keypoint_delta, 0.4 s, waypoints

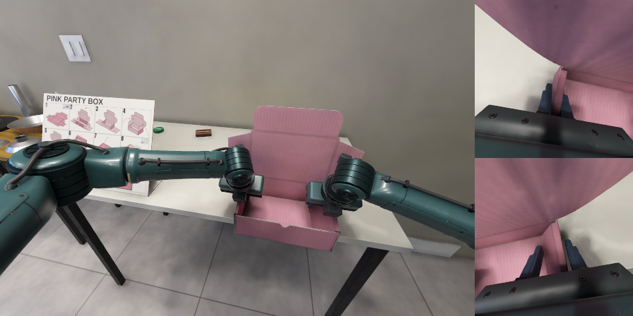R 233 404 377, 11 86 50, 98 0 -21, 43. L 22 415 431, 10 88 47, 98 0 -22, 9. Base. Camera 1218, 0 54 84, 100 0 0

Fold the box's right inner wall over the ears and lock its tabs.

R512505498517501495483501503 L499504499496499503505499502 B500500500
